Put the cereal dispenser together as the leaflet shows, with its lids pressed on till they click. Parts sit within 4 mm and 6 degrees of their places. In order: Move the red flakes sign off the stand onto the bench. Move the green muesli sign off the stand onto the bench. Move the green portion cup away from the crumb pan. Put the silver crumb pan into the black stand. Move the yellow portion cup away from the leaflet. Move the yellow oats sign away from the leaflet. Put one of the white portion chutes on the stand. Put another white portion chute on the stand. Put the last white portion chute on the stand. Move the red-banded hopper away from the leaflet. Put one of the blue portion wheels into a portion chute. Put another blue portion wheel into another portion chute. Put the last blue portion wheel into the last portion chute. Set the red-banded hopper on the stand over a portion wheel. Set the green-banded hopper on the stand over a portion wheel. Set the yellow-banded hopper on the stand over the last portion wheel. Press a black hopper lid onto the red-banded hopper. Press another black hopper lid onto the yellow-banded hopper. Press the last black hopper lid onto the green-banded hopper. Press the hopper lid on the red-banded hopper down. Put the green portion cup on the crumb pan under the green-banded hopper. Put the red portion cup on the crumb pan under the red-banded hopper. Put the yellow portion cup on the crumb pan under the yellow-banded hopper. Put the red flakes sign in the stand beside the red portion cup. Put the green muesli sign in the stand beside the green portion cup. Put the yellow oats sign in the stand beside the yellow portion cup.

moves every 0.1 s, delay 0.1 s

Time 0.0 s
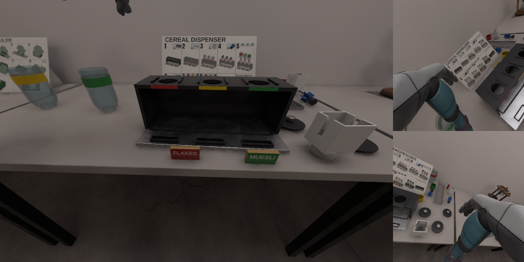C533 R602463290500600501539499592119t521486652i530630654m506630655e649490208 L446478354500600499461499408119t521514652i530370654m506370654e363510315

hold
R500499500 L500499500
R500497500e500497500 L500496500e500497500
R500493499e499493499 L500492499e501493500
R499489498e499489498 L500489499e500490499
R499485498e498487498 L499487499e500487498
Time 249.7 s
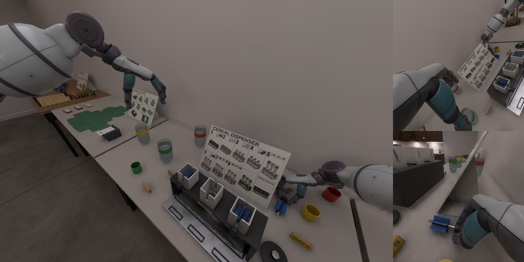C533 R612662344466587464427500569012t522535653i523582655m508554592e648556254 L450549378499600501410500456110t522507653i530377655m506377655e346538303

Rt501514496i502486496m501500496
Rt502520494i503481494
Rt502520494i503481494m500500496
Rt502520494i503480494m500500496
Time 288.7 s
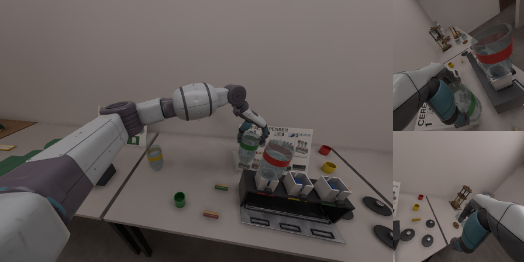C533 R666548271522597514582474552030t522523653i522593655m509554593e652548145 L573598380499600499400499507082t522494654i530393655m506391655e439555357

L549477482501502499500e544488502
L547479479500502500500e544488500
L546479475500502500500e543487498
L545478473501503499500e541486496
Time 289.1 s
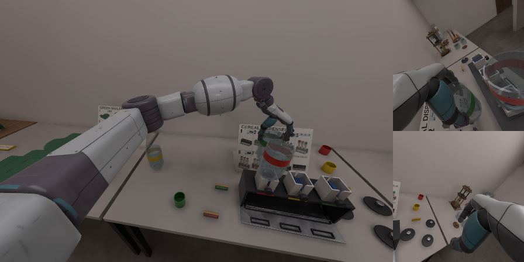C533 R666547271522597514582474552030t522523653i522593655m509554593e652548145 L591590373499600499401500510082t521494653i530393655m506391655e454551357

L543479470e540487495
L542479468500502499500e539487493
L540479465500502500500e538486492
L538479463500502500500e536486491
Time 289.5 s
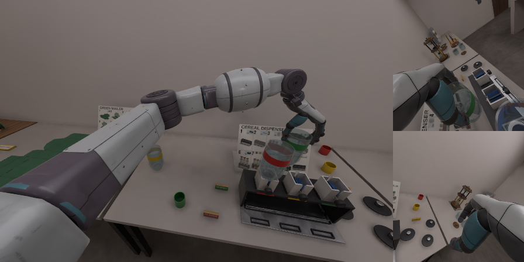C533 R666547271522597514582474552030t522523653i522593655m509554593e652549145 L609582360500600499401500514082t521494653i530393655m506391655e471545355

Re500498499 L536482461500502499500e534487490
L535481461500502499500e533486489
L534482460e534487487
L533486460500501500500e534490486
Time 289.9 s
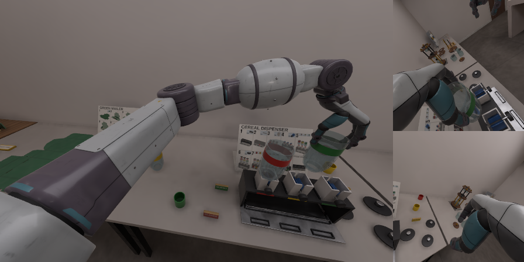C533 R666547271522597514582474552030t522523653i522593655m509554593e652548145 L626573342500600499401500516082t521494653i530393655m506391655e491538349

L531490464t501480500m501508499e530491486
L525500472500501499500e524496489
L514508484
L504514494
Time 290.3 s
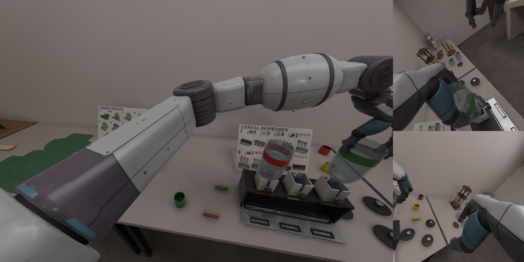C533 R666548271521597514582474552030t522523653i522593655m509554593e651548145 L637572330500600499402500518082t521494653i530393655m506391655e500536345

L499511500
L499504501
hold
hold
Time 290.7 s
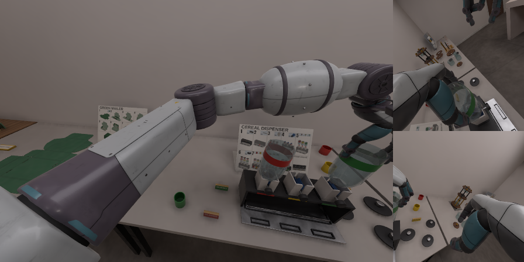C533 R666547271522597514582474552030t522523653i522593655m509554593e652548144 L637575329500600499402501518082t521494653i530393655m506391655e500538345

hold
hold
hold
hold
hold
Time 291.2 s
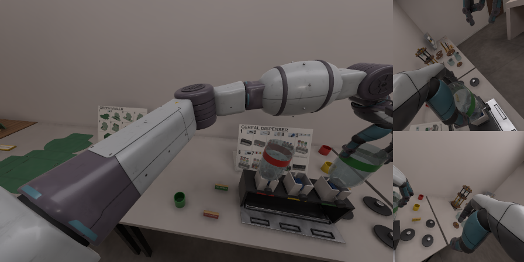C533 R666547271522597514582474552030t522523653i522593655m509554593e652548145 L637575329500600499402501518082t521494653i530393655m506391655e500538345

L501505499502500500500t502480500i499512500
L502510499503500500500
L501510499
L500506500
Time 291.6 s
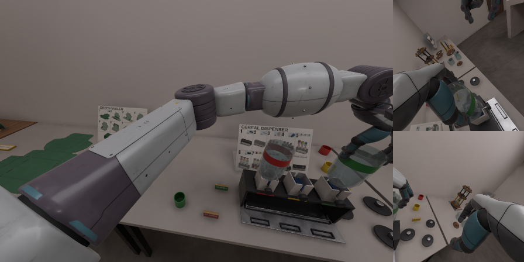C533 R666547271522597514582474552030t522523653i522593655m509554593e652548145 L637577329500600501402500518082t522494654i530393655m506392655e501538345

L500504500
L500504500
L500505500
L500507500
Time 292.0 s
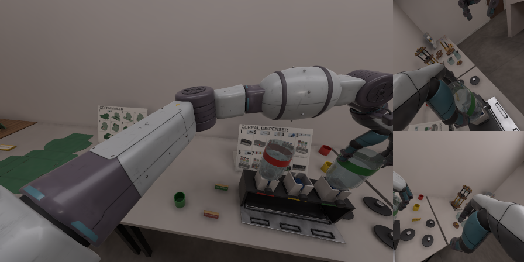C533 R666547271522597514582474552030t522523653i522593655m509554593e652548144 L637579329500600501402500518082t522494654i530393655m506392655e501540345

L500506500
L500504500
L500502500
hold
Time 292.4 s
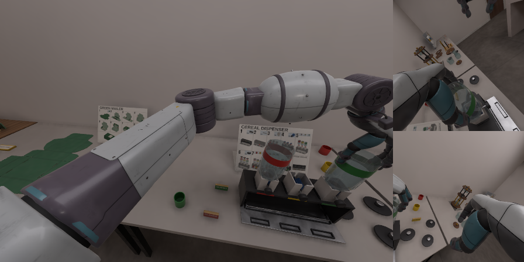C533 R666547271522597514582474552030t522523653i522593655m509554593e652548144 L637582329500600501402500518082t522494654i530393655m506392655e500541345

hold
Lt500485500i499509500m500506499
Lt500495500i500503500m500502500
Lt500501500i500499500m500499500
hold
Lt500501500i500499500m500499500
Li500499500m500499500
Lt500503500i500497500m500497500
Lt500507500i500492500m500492500
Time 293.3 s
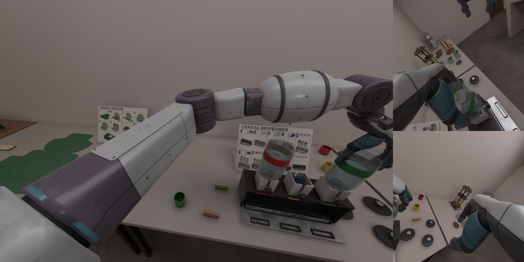C533 R666547271522597514582474552030t522523653i522593655m509554593e652548145 L637582329500600501402500518086t522497653i530391655m506389655e500541345

Lt500510500i500489500m500490500
L500500500i500490500m500490500
Lt499504500
Lm500498500
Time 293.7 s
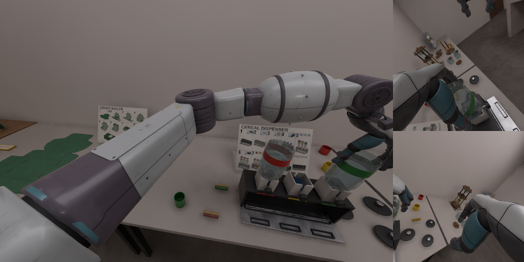C533 R666547271522597514582474552030t522523653i522593655m509554593e652548145 L637582329500600501402500518106t522506653i530380655m506379655e500541345

Li500499500
hold
hold
L500488500
L498476501e500485500
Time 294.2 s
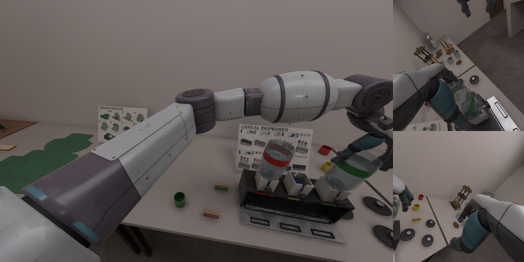C533 R666547271522597514582474552030t522523653i522593655m509554593e652548145 L637582329500600501402500518110t521507653i530377655m506377655e500541345

L490466507e492480503
L480466515500499500500e483482507
L468474525500498500500e472489512
L460487532500497500500e462497516
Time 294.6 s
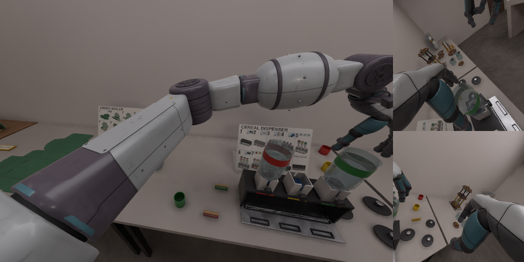C533 R666548271521597514582474552030t522523653i522593655m509554593e652548145 L632568334501600502401501517110t521507653i530377655m506377655e497535347

L456497537499496500500e456502517
L455500536499496500500e456503515
L455500535499496501500e456504512
L456503534500496501500e457505510
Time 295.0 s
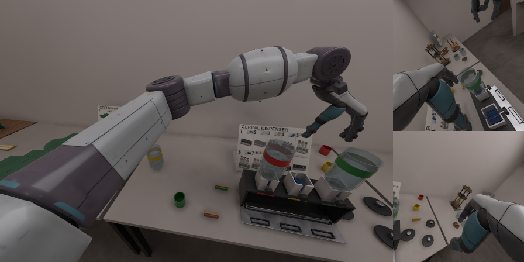C533 R666547271521597514582474552030t522523653i522593655m509554593e652548144 L611567350501600501401501511110t521507653i530377655m506377655e474535354

L455504534500496501500e457505509
L454503534500495501500e457504507
L453503533499494501500e456504505
L453502531499494500500e456503503
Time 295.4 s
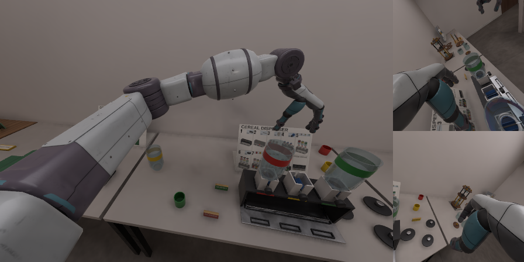C533 R666547271521597515582474552030t522523653i522593655m509554593e652548144 L594568362501600502400501505110t521507653i530377655m506377655e460537357

L452503529500495500500e456504502
L451502527500495501500e456503500
L450502526500494501500e456503498
L450501525500494500500e456503496
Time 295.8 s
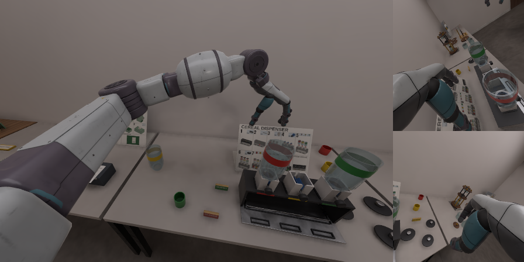C533 R666547271521597514582474552030t522523653i522593655m509554593e652548144 L573569374500600501400500497110t521507653i530377655m506377655e441538358

L448501523499494500500e455503494
L447501522499494501500e455502492
L447500520500493501500e456501490
L447500519500493501500e456502488
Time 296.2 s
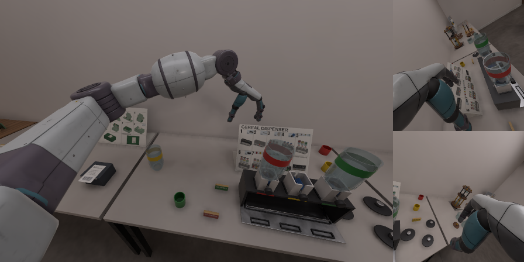C533 R666547271521597514582474552030t522523653i522593655m509554593e652548144 L551569384500600501401501487110t521507653i530377655m506377655e421540355

L447502517499494500500e455502486
L446504516499494500500
L446506514500494501500
L446508513500494501500
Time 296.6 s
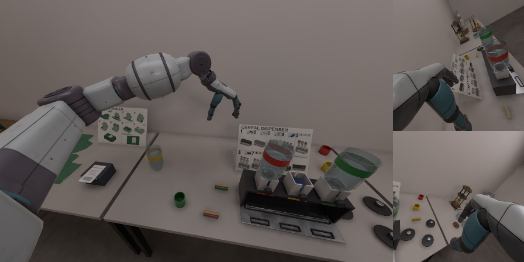C533 R666548271521597514582474552030t522523653i522593655m509554593e652548144 L528571391501600501402501478110t521507653i530377655m506377655e402541349

L446511511499494500500e458504479
L446513510499493500500e457503476
L447516508500494501500e461504476
L447518506500494501500e462505474
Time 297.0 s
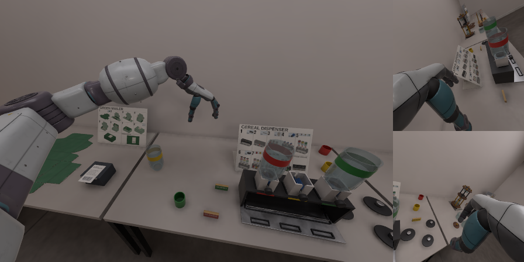C533 R666547271521597515582474552030t522523653i522593655m509554593e652548144 L503576396500600501405501468110t521507653i530377655m506377655e380544338

L448521504499494500500e461506471
L448522503500494500500e463504470
L449525501500495500500
L450526500500495500500
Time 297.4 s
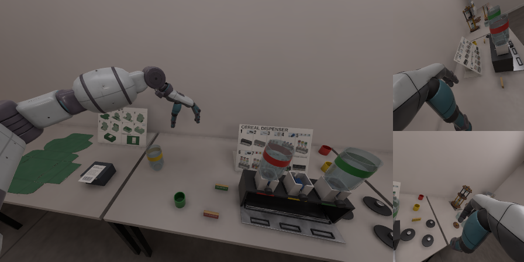C533 R666547271521597514582474552030t522523653i522593655m509554593e652548144 L483584397500600501408501461110t521507653i530377655m506377655e368545328

L451527500499495500500
L451527499499495501500
L451528499500496501500
L451528499500496500500
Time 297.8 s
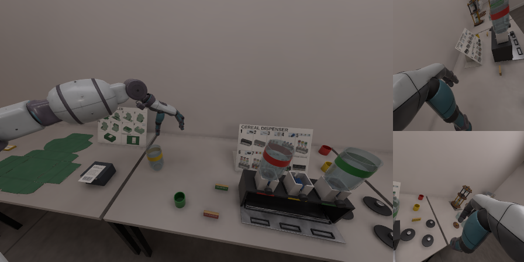C533 R666547271521597514582474552030t522523653i522593655m509554593e652548144 L462596397500600500411500454110t521507653i530377655m506377655e355547315

L451529500500496500500
L454529500500497500500
L462530500500498500500
L471529499499498500500
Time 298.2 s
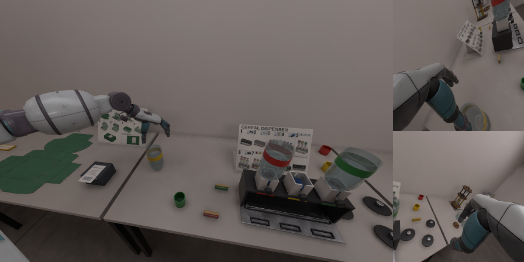C533 R666547271521597514582474552030t522523653i522593655m509554593e652548145 L441609396501600501413501450110t521507653i530377655m506377655e344546300

L484526500
L495521500
L500512500
hold
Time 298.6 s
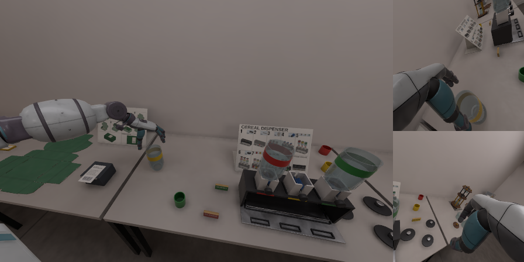C533 R666547271522597514582474552030t522523653i522593655m509554593e652548144 L436618396501600500414500449110t521507653i530377655m506377655e343546298

hold
L501500500
hold
hold
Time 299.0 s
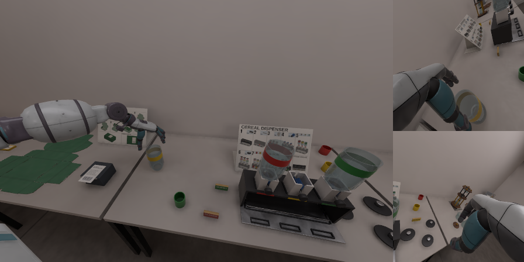C533 R666547271522597514582474552030t522523653i522593655m509554593e652548145 L437618396500600500414500449110t521507653i530377655m506377655e343546299

hold
hold
L500510499
L500521498
L500530498
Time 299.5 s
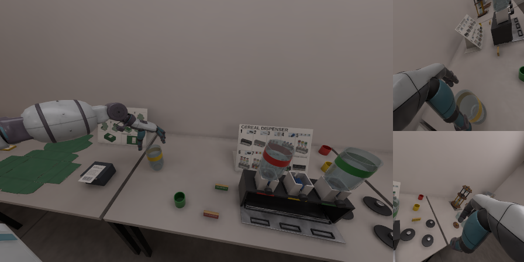C533 R666547271522597514582474552030t522523653i522593655m509554593e652548145 L437619396500600500414500449110t521507653i530377655m506377655e343547299

L499532499
L499527500
L500519500
L500510500
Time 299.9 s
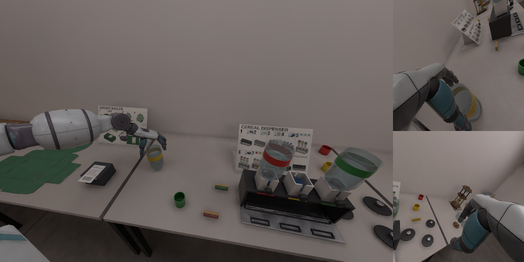C533 R666547271522597514582474552030t522523653i522593655m509554593e652548144 L436632395500600499414500449110t521507653i530377655m506377655e344549300

hold
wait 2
Lt500497500i500502500m500503500
Lt500496500i500504500m500504500
Lt500496500m500504500
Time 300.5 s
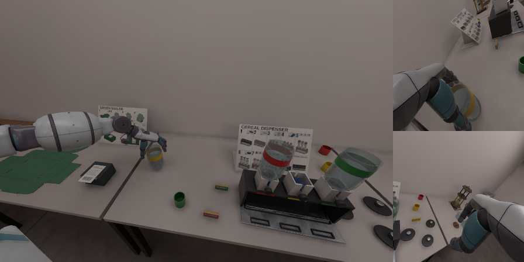C533 R666547271522597514582474552030t522523653i522593655m509554593e652548145 L436634395500600500414500449107t521506654i530378655m506379655e344549300

Lt500496500i500503500m500504500
Lt500496500i500503500m500504500
Lt500496500i500503500m500504500
Lt500497500i500503500m500505500
Lt500497500i500503500m500505500
Lt500497500i500503500m500505500
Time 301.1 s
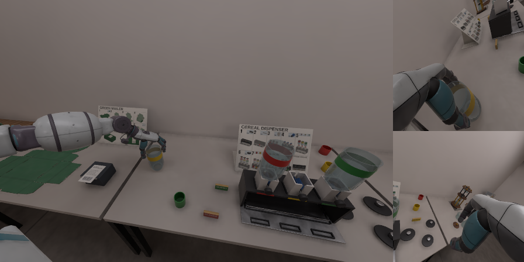C533 R666547271522597514582474552030t522523653i522593655m509554593e652548145 L436634395500600500414500449093t522499654i530384655m506386655e344549300

Lt500497500i500503500m500505500
Lt500497500i500503500m500505500
Lt500502500i500503500m500499500
Li500503500
Li500503500
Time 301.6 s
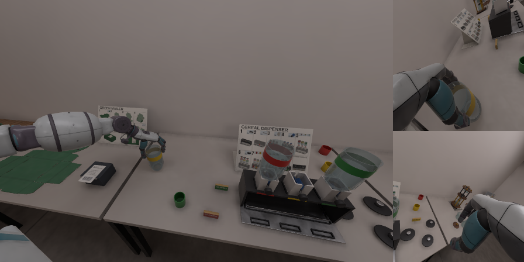C533 R666547271522597514582474552030t522523653i522593655m509554593e652548145 L436634395500600500414500449088t522497654i530389655m506389655e344549300

Li500504500
Lt500501500
Lt500497500i500501500m500501500
Lt500489500i500505500m500504499
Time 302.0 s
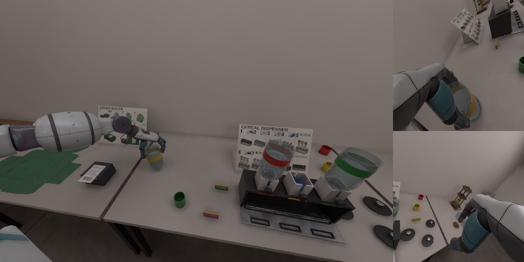C533 R666547271522597514582474552030t522523653i522593655m509554593e652548145 L436634395500600500414500449088t522499654i530392655m506389655e344549300

Lt500481500i500509500m500506499
Lt501482500i500512500m500506499
Lt501481500i500514500m500508500
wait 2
L500488500i499514499m500507499
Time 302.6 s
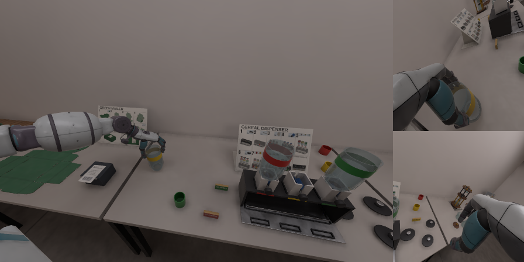C533 R666547271522597514582474552030t522523653i522593655m509554593e652548145 L436634395500600500414500449083t521495653i530393655m506391655e344549300

L502475501
L515468506e504495507
L530469512e512499519
L543473519
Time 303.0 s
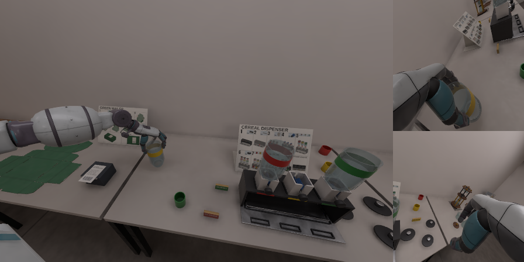C533 R666547271522597514582474552030t522523653i522593655m509554593e652548145 L443623398501600500414501449083t521495653i530393655m506392654e347548304

L549481521
L551483522500499500500
L551485521
L551485521
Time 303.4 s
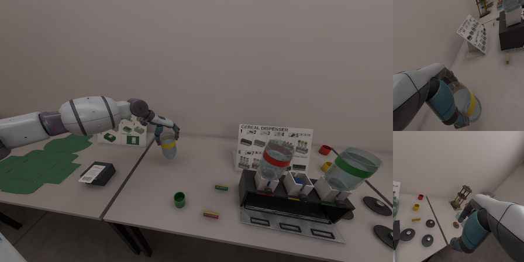C533 R666547271522597514582474552030t522523653i522593655m509554593e652548144 L461617406500600499414500448083t521495653i530393655m506392654e355551314

L551487521e536503535
L552488520e537501533
L552487520501499500500e539500532
L553486516e539500529
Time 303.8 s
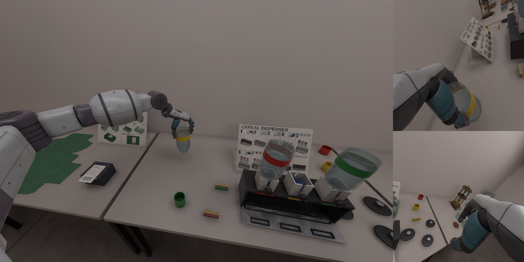C533 R666547271522597514582474552030t522523653i522593655m509554593e652548145 L482611415500600499414500448083t521495653i530393655m506392654e370553330

L554485512e540499527
L554484507e539498524
L554484503501499500500e539497522
L554485497e537495519
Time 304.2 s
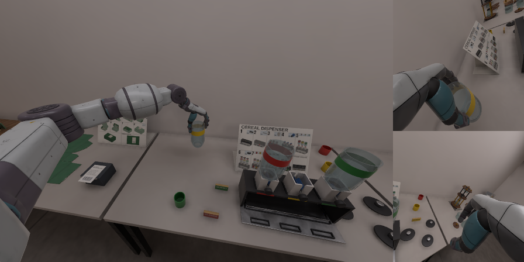C533 R666547271522597514582474552030t522523653i522593655m509554593e652548145 L505605420500600499415500447083t521495653i530393655m506392654e387552342

L554483492e536494517
L553483487e535494515
L552483483e534493514
L550483479501499500500e532491512
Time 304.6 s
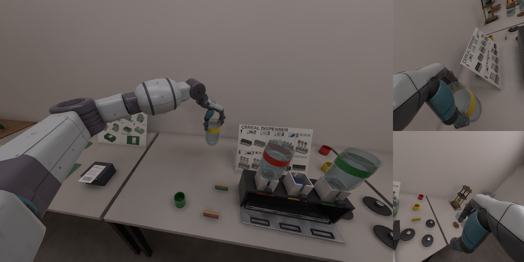C533 R666547271522597514582474552030t522523653i522593655m509554593e652548145 L531597415500600500415500447083t521495653i530393655m506392654e407549351

L548484476e531492510
L548481474e532491509
L547482472500500499500e533491508
L547483472500499499500e533491507
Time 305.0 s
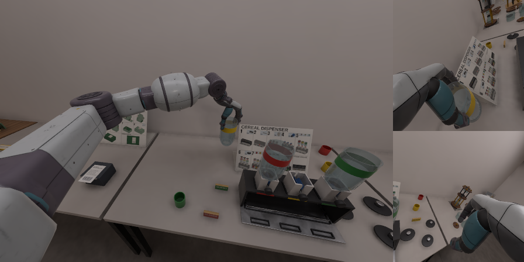C533 R666547271522597514582474552030t522523653i522593655m509554593e652548145 L549591406500600500416500446083t521495653i530393655m506392654e417546354

L547482473e536489507
L547485473e539490506
L547483473e539489504
L547482473e542488503
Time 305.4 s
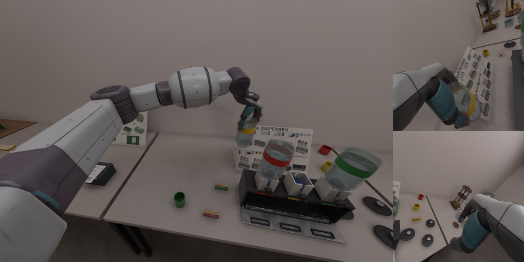C533 R666547271522597514582474552030t522523653i522593655m509554593e652548145 L569584395500600500416500445083t521495653i530393655m506392654e432542357

L547484472500499500500e542489501
L547483472e545489500
L547482472e545487498
L545485470e543488496
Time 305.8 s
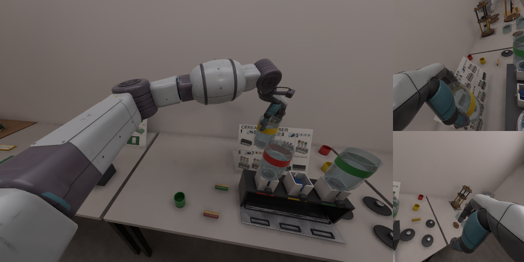C533 R666547271522597514582474552030t522523653i522593655m509554593e652548145 L591577381500600499417500444083t521495653i530393655m506392654e455536357

L544482468e542486494
L541483464e540488493
L536486460501499500500e536489492
L527487454e526489493
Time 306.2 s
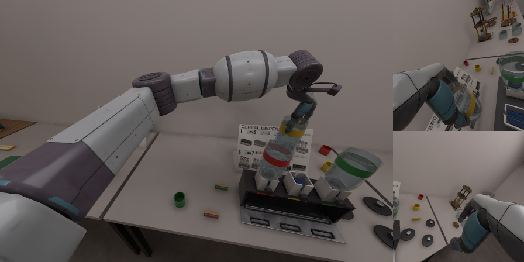C533 R666547271522597514582474552030t522523653i522593655m509554593e652548145 L609570367500600500417500444083t521495653i530393655m506392654e472531354

L515489449e518487494
L500496447e504493498
L489498448500500499500e496494500
L484508456e493501502
